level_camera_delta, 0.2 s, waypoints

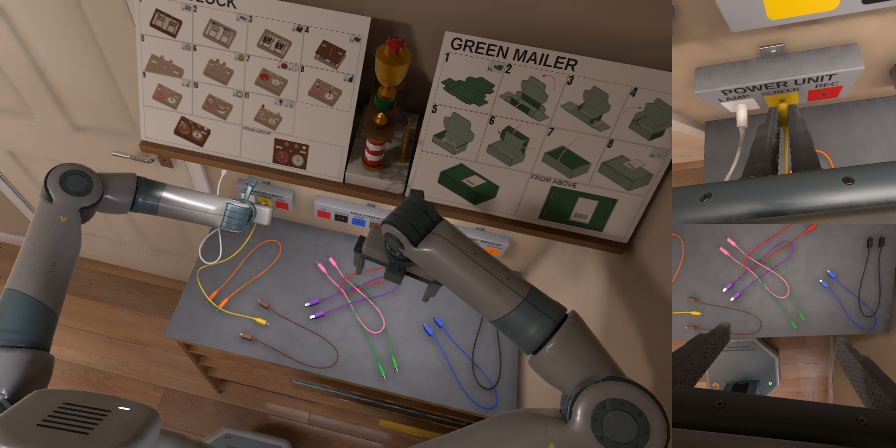R 148 836 386, 5 99 12, 92 0 -39, 128. L -167 1151 759, 14 78 61, 97 0 -23, 12. Base. Camera 1285, 4 85 52, 100 -4 0

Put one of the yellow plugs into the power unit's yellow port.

R500500500 L503500510501500500489 B500500500
